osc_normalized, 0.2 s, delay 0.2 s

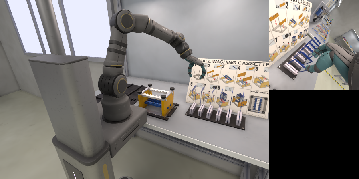R 423 -265 218, 0 0 -100, 0 -100 0, 40, tips 13 13 104, 18 65 105, 4 65 105. Base. Camera -394 -447 502, 74 54 -40, 56 -82 -8

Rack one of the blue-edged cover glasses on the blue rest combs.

[0.000, 0.001, -0.069, 0.000, 0.000, 0.000, 0.60, 0.003, 0.016, -0.006, 0.000, -0.006, -0.002, 0.000, -0.011, -0.003, 0.000, 0.000, 0.000]
